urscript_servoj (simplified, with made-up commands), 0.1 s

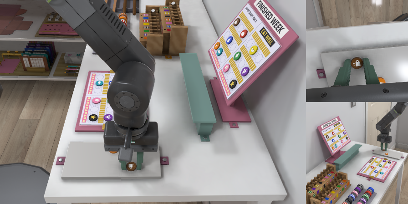R joints 20 54 84 0 42 79, 529 -237 24, 0 0 -100, -99 15 0, 24. Torso joints 479. Camera 482 -629 564, 17 73 -66, 98 -18 5
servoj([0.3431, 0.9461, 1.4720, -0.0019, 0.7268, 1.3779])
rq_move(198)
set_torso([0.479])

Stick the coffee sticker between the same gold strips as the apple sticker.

servoj([0.3431, 0.9469, 1.4739, -0.0007, 0.7213, 1.3747])
rq_move(210)
